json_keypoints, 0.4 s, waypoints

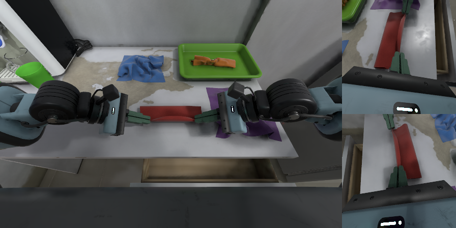R 431 -91 159, 17 75 -65, 97 0 25, 2. L 428 80 158, 18 -74 -65, -97 0 -26, 2. Base. Head 0 57. Camera 234 0 495, 54 0 -84, 0 -100 0
{"right": {"points": [410.8, -180.5, 236.8, 420.1, -91.1, 156.6, 441.3, -91.0, 162.1]}, "left": {"points": [406.4, 169.0, 236.6, 417.1, 80.4, 155.7, 438.1, 80.4, 161.3]}, "base": [0.0, 0.0, 0.000], "head": [-0.002, 1.001]}

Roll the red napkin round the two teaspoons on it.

{"right": {"points": [415.3, -180.2, 234.3, 419.0, -91.1, 153.1, 442.4, -91.0, 157.7]}, "left": {"points": [410.6, 169.0, 233.6, 416.0, 80.4, 152.0, 439.3, 80.4, 157.0]}, "head": [-0.004, 0.999]}
